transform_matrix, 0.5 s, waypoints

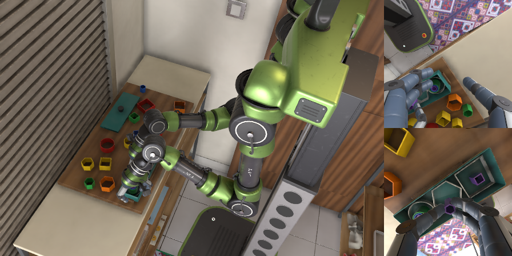R 447 163 930, -1 -4 -100, -37 -93 4, 9, tips 0 -12 145, 12 13 146, -12 13 146. L 381 313 990, 0 0 -100, 50 86 0, 51, tips 0 35 145, 12 -34 147, -12 -34 147. Base. Camera 6 901 2162, 22 -62 -75, -89 -44 11
right matrix: 0.928 -0.372 -0.008 0.447 -0.372 -0.927 -0.044 0.163 0.009 0.044 -0.999 0.930; gripper: 0.009; thumb: 0.000 -0.012 0.145; index: 0.012 0.013 0.146; middle: -0.012 0.013 0.146
left matrix: -0.865 0.502 -0.002 0.381 0.502 0.865 0.000 0.313 0.001 0.000 -1.000 0.990; gripper: 0.051; thumb: 0.000 0.035 0.145; index: 0.012 -0.034 0.147; middle: -0.012 -0.034 0.147
base: 0.000 0.000 0.000

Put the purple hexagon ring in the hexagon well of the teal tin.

right matrix: 0.928 -0.372 -0.010 0.449 -0.372 -0.927 -0.048 0.164 0.008 0.048 -0.999 0.910; gripper: 0.000; thumb: 0.000 -0.005 0.142; index: 0.012 0.007 0.144; middle: -0.012 0.008 0.144
left matrix: -0.865 0.502 -0.001 0.381 0.502 0.865 0.000 0.313 0.001 -0.001 -1.000 0.990; gripper: 0.052
